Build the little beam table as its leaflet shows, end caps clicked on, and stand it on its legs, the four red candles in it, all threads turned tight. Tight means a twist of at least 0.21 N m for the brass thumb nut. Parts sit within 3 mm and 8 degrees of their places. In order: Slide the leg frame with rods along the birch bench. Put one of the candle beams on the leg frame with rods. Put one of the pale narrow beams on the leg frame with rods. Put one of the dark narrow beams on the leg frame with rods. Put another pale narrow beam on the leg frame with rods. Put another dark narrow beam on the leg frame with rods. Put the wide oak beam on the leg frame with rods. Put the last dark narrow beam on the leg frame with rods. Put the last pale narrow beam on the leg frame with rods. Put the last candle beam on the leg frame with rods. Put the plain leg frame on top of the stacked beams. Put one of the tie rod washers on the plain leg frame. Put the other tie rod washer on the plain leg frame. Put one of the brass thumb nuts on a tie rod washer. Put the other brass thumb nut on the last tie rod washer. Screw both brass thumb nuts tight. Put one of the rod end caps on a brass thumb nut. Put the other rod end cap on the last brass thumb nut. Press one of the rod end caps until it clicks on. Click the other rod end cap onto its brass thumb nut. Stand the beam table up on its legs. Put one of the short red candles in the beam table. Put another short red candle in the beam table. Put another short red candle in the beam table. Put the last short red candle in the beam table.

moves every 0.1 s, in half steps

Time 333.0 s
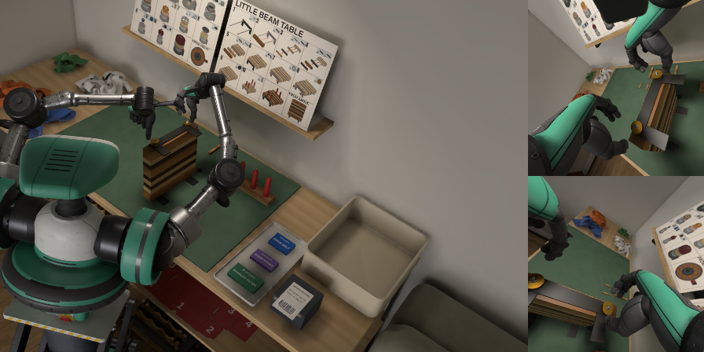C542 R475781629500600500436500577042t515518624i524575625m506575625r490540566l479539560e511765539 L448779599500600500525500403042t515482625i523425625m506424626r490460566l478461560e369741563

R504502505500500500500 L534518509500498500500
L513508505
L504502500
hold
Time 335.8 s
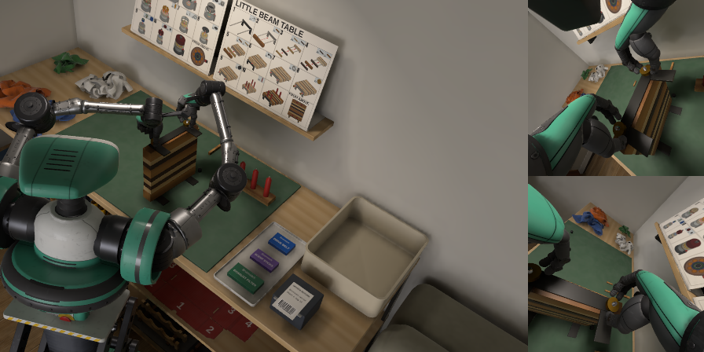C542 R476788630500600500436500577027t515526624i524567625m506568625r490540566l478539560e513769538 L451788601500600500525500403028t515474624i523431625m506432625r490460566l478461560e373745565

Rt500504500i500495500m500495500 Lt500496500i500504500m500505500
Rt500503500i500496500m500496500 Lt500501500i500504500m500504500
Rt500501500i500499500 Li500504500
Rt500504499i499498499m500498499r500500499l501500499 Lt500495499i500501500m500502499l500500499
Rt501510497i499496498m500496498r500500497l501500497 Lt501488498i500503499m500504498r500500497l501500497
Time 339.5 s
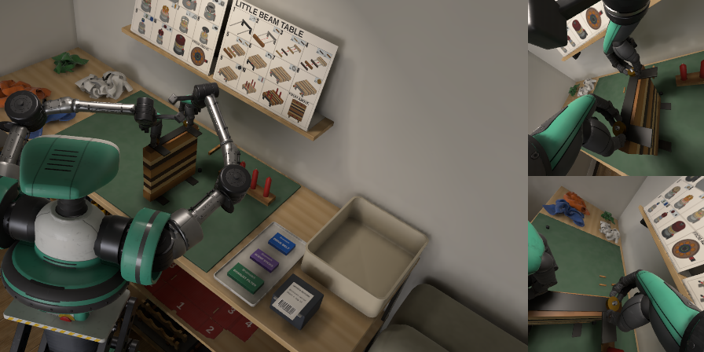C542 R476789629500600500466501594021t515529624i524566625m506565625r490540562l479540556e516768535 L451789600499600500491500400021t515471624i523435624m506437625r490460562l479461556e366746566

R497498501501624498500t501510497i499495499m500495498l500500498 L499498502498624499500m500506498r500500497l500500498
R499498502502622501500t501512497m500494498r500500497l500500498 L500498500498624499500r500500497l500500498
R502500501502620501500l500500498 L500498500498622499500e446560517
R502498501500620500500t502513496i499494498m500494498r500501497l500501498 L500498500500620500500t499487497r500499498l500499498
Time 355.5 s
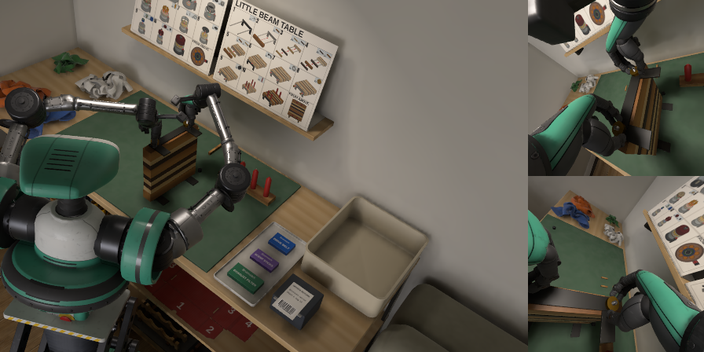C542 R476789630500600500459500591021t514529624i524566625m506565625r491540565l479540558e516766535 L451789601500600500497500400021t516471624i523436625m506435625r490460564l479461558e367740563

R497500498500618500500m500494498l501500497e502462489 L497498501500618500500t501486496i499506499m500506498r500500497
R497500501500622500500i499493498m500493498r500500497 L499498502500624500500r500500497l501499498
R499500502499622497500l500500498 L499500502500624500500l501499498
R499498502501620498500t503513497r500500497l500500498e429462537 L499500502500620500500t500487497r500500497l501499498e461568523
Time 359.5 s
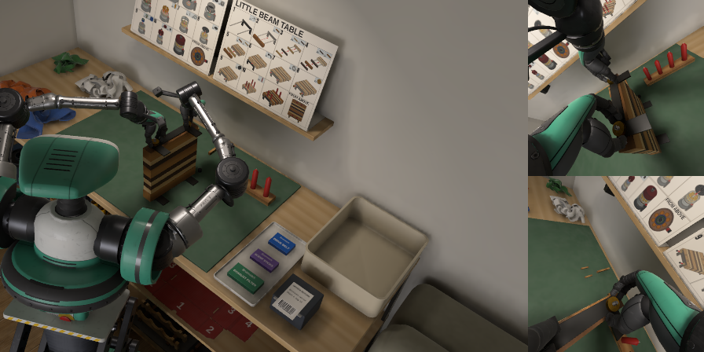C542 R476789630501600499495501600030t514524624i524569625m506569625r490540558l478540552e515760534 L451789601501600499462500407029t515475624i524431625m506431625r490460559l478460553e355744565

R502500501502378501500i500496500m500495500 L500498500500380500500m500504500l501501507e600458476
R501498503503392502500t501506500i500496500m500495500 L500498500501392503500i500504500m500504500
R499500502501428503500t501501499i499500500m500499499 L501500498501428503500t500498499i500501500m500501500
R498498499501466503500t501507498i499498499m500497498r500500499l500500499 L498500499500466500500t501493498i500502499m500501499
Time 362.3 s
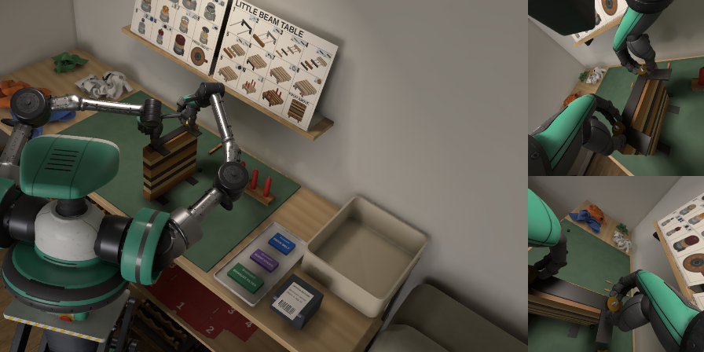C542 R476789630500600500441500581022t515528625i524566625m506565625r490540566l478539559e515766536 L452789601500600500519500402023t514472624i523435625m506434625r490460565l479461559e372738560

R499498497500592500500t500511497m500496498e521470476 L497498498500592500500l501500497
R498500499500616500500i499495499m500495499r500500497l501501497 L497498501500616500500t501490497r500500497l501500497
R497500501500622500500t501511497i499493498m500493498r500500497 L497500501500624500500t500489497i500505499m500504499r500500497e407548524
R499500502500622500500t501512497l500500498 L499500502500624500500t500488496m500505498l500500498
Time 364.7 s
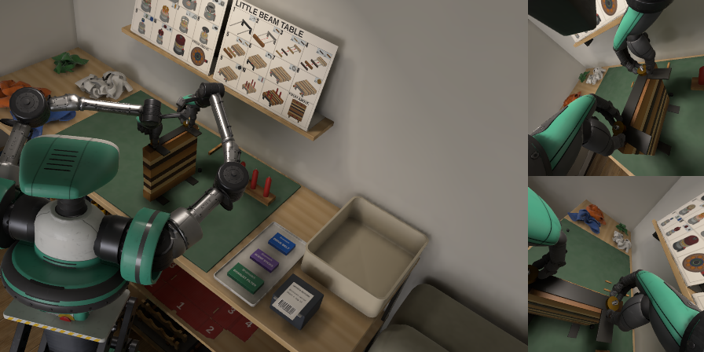C542 R476789630500600501439500579021t515529624i524566625m507565625r490540562l479539557e515766536 L451789601500600500521500402021t514471624i524436625m506435625r490460563l479461557e372738560

R498498499500514500500 L500498500500514500500l501500498
R498498499498554499500r500500497e516480481 L500498500500554500500r500500497l500500498e451502508
R498500499498594499500i499496499r500501497l500500498 L500500500500594500500t501486496i499507498r500500497l500500498
R498500499500616500500 L498498499500616500500
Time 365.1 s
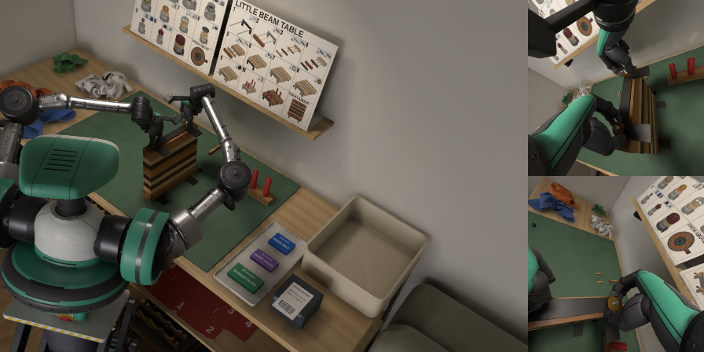C542 R476789630500600500477500597021t514529624i524566625m507565625r490540559l479540554e517763533 L451789600500600500479500402020t515471624i524436625m506436625r490460560l479460554e363739562

R497500501500622500500t501511497i499495499m499495499r500501498l500500498 L497500501498620499500r500499497l500499498e413552525
R499500502500622500500t502513496i499494498m499494498r500501498l500501498e452456523 L499500502498620499500
R500500500501620498500 L500500500500620500500
R502500501501618498500r499501499 L500500500500618500500r500499499l500499498
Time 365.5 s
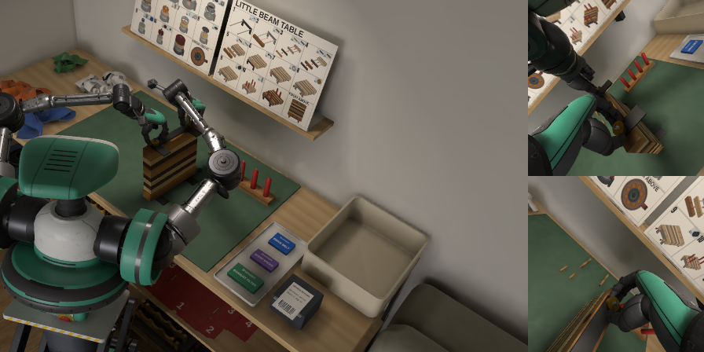C542 R476789629500600500555500583020t513530624i524565625m506565625r490541557l478541551e510755536 L451789600499600500414499449020t515471624i524436625m506436625r490460558l478459553e350750567

R502500501498614499500t502511497i499496499m500496498 L499500502498614499500t500489497i499506498m500504498l500499499
R500498500498584499500t501504499i500499500m500498500r500501500e419488536 L500500500498582496500t500496499i500502499m500502499e519544518
Rt500501500i500501500m500501500r501500500 L500500500499540497500t500501500i500499500m500499500r500501501l500501501
R503498499498476499500t500499500i500502500m500502500 L501498498500474500500t500501500l500501501
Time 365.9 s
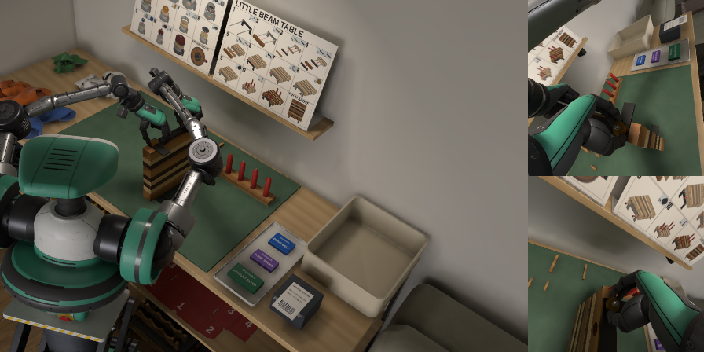C542 R476789630500600500586500550023t513528624i524566625m506565625r491542557l478541551e496753543 L451789601500600500400500492023t516472624i524434625m506435625r490460558l478459552e351760570

R504500498498422499500t501499500i500502500m500502500 L502500497499420502500t499502500i500499500m500498500
R504500498500390500500t501498500i500503500m500503500 L502498497500390500500t499502500i500498500m500498500
R502500497500382500500t500498500e589524452 L502498497500384500500t500503500i500497500m500497500e515424471
R501500498499380502500i500501500m500502500 L503498499501382498500
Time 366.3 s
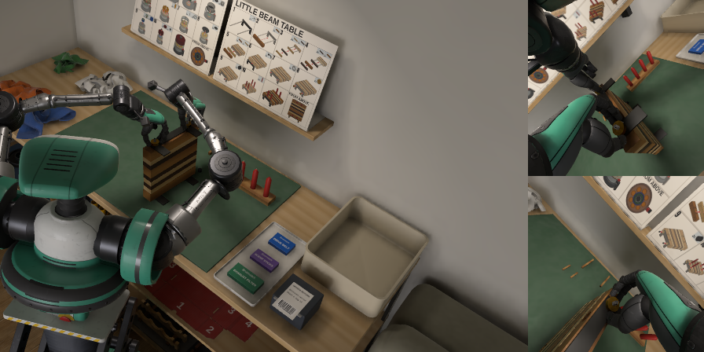C542 R476789630501600500532500595028t514525624i524569625m506568625r491542557l479541551e511756536 L451789600500600499431499428028t515475624i524432625m506432625r490460558l478460552e350749566

R500498500499380502500r499499502l500499502 L502500501501380498500t500502500r500500503l501500502
R500500500501380503500t502505500i500497500m500496500r499499509l500498508 L500500500500382500500t500495500i499505500m500504500r500500508l501501507e588444473
R500498500502380501500 L501500498500382500500
R500498500503396502500t501505500i500496500m500495500 L501498498500396500500
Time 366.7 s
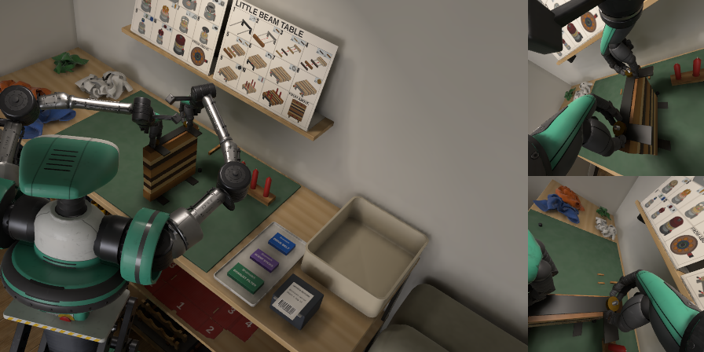C542 R476789630501600500453501588024t515528625i524567625m506566625r490540565l478539558e517763534 L451789601501600500504500400024t514473625i524435625m506434625r490460565l479461559e364738561

R499500502501432503500t500501500i500501500m500499500 L501498498500432500500t501498500i500501500m500499500
R499500502501470503500t500506499i499498500m500498499e489502510 L498500499499470502500t501493498i500503499m500502499r500500499l500500499
R496500500500490500500t500511497i499496499m500496498r500500497l501501498 L497500498499490502500t502488496i499505498m500504498r500500497l500500497
R498498499500514500500t501514496i499494499m500494498 L499500497499514502500t502486496i499506498m500506498l501500497e489496498
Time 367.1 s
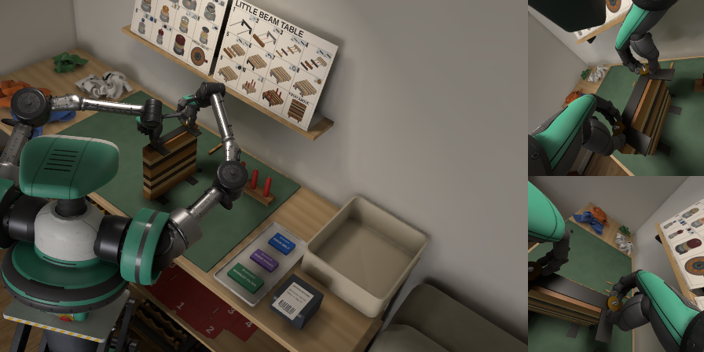C542 R476789630500600500436500576021t515530624i524566625m506565625r490541564l479539558e515765536 L451790601500600500525500403021t514471624i524435625m506434625r490460564l478461557e373737560

R498498499500558500500i499494498m500494498l501501497 L501498498500558500500t502486496i499507498m500506498r500500497
R498498499500598500500t501514496i499493498m500493498r500500497l501501498 L500498500500598500500t502487497r500500497l501499498
R498498499500616500500t501511497i499494499m500494498l501500498 L497498501500616500500t501490498i499506499m500505499l500500498e400534524
R497500501500618500500t501513496i499493498m500493497r500500497l500500498 L497498501500618500500t500492498i499505499m500504499r500500497l500500498
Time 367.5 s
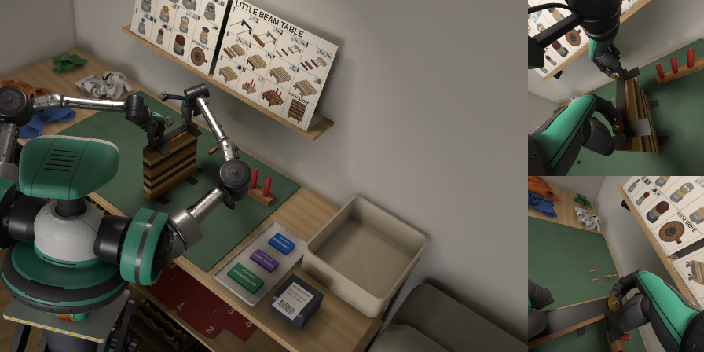C542 R476789630500600500494500600020t514530624i524566625m506565625r490541561l479540555e517761533 L451790601500600500462500408021t516471624i524435625m506435625r490460561l479460555e359740563

R500500500500618500500r500500497l500500498e455454522 L500498500500618500500t500490498r500500497l500500498
R500500500500620500500t502514496i499494498l500500498 L500500500498618499500t499488497i499507498m500505498l500499498
R500498500498620499500r500501497l500501498 L500500500498618499500t499487496r500499498l500499498
R500500500499618497500t502513496i499495499m500494498 L499500502498616499500t499488496e505570526
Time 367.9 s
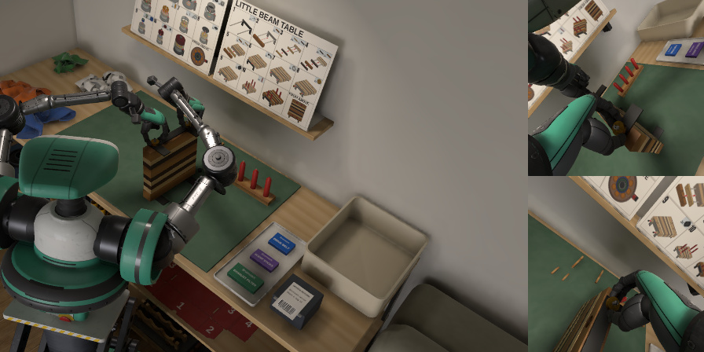C542 R476789630499600500568501573020t514530624i524565625m506564625r490541558l478541553e507754538 L451790601499600499407499463020t515470624i524435625m506435625r490460558l479459552e349754568

R500498500499590497500t501506499i500498500m500497500r500500499 L500500500501590498500t500495498i500503499m500502499
R503498499499550497500t500499500i500501500m500501500r500499502l500499501 L501498498501550498500t500501500i500499500m500499500r500501501l500501501
R503500499498490499500l500499501 L501498498500488500500t500501500
R503500499500434500500t501499500i500502500m500502500r500500501e562500469 L501498498501432503500t500502500i500498500m500498500
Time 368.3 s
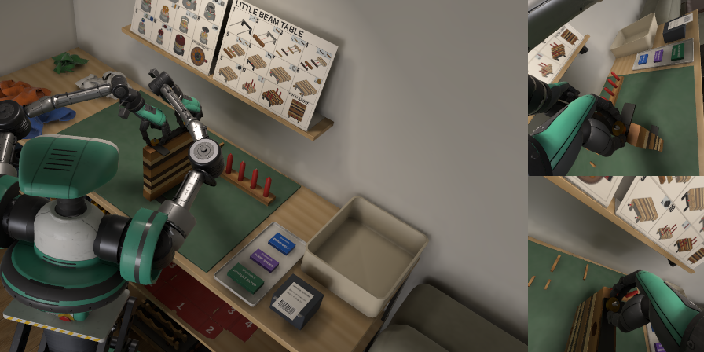C542 R476789630501600500581499558024t513527624i524566625m506565625r490540559l478540553e497753543 L451790601500600499402500482024t515473624i524434625m506434625r491460559l478460553e351759570

R502500497499398502500t501499500i500503500m500503500 L501500498502398501500t500502500i500498500m500498500e485432475
R503498495499384502500t500498500i500503500m500503500 L502498497501386498500t501503500i500497500m500497500
R501498498500382500500i500501500 L503500499501384498500m500497500e530422469
R500500500500380500500t500498500r500500502l501500502 L502500501500382500500t500502500m500499500r500500502l500500503
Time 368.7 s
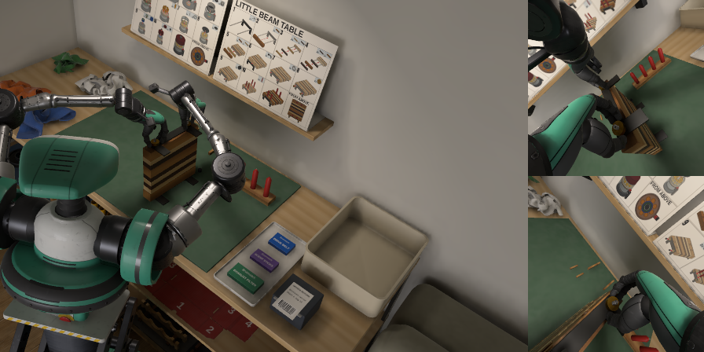C542 R476789630501600500518500598028t514525625i524568625m506569625r490541559l478540553e513756534 L451790601500600499441500419030t516475624i524431625m506430625r491461559l478460553e351746565

R500500500499380502500t501504500m500498501r500499507l501499506 L502500501500380500500t499497500i500503500m500502500r499499507l501501506
R502498501501380503500t501506500i500496501m500496501 L501500498500380500500t499495500i500505500m500504500e598454472
R502498501502388504500m500495500r500500505 L500498500502388501500i500505500m500504500
R497498501502422504500i500495500m500498499 L498498499502422501500t500496500i500504500m500504500r500500502
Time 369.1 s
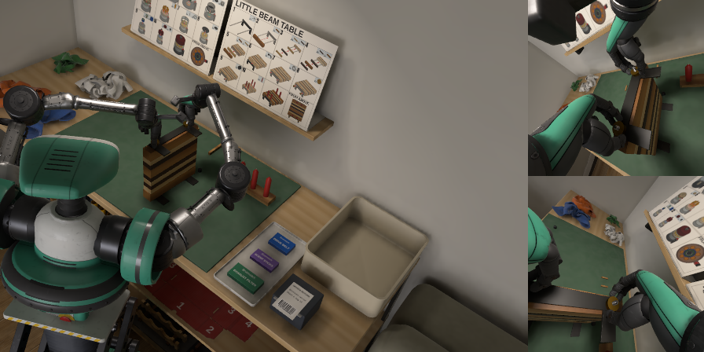C542 R476789630500600500444500583022t515529625i524567626m506566626r490540566l479539559e516764534 L451789601501600500515500401023t514472624i524435626m506434625r490460566l479461559e368736560

R497500501t500504499i499498499m500498499 L498498499501468503500t501498500i500501500m501500500
R496500500500532500500t500509497i499496498m500496498r500500498l500500498e512486488 L498500499499532502500t502492498i499503499m500502499r500500499l500499499
R498500499498584499500t501514496i499495498m500494498r500500497 L498500499499582502500t502487496i499506498m500504498r500500497l500500497e430512517
R499500497498612499500t502515496m500494498l501500497 L497500498500610500500t502486496m500506498l501500497
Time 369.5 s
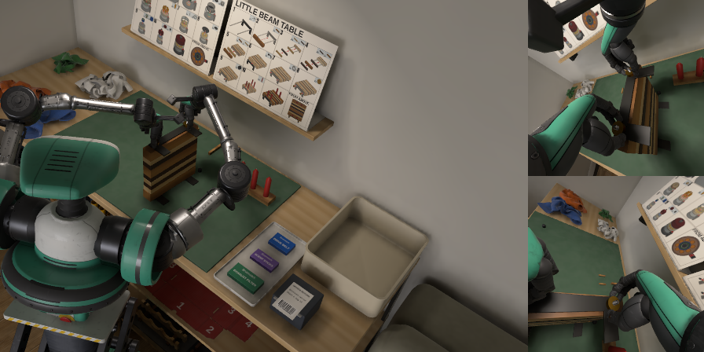C542 R476789630500600499469501595021t514530624i524566625m506565625r490540564l479539558e517763533 L451790601500600500488500401021t516471624i524436625m506434625r490460564l479461557e366738561

R498498499501618498500i499494498r500500497l501501497 L498498499500618500500t500486496i499507498m500506498r500500497l501500497
R497500501501618498500r500500497 L499500502498618499500t500487497r500500497l501499497e419558527
R499498502500616500500t502513496l500500498 L499498502498616499500
R501498503500614500500m500493498r500500497l500500498 L500498500500616500500i499508498r500500497l500500498
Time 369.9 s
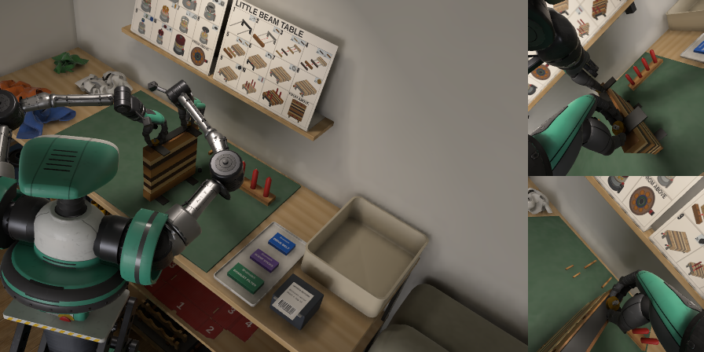C542 R476789630500600500546500589020t514530624i524565625m506565625r491540561l479540555e512755535 L451790600499600500421499439020t516470624i524435625m506435625r490460561l479460554e350747566

R502500501500616500500 L500500500500616500500r500499497l500500498
R500498500501602498500t501509498i499497500m500496499r500500499e409488544 L500500500499602497500t500492498i499505499m500504499r500500499l500500499
R501498498499568497500t500502500i500500501m499500500r500500501l500500501 L500498500499566497500t500499500i500501500m500501500r500500501l500500501
R501498498498516499500t501500500i500501500m500501500 L500498500500516500500t500501500i500499500m500499500e502504501
